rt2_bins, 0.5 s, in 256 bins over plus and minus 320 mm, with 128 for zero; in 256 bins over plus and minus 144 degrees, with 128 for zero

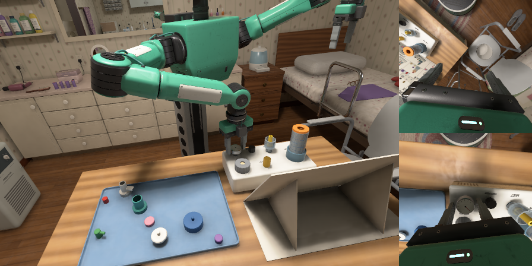R 496 -227 107, 0 1 -100, 27 96 0, 53. L 597 212 414, 0 0 -100, 0 100 0, 110. Base. Camera 927 -697 579, -69 49 -53, 62 78 -8

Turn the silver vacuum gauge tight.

0 128 128 128 128 128 173 168 128 128 128 128 128 128 0 128 128 128
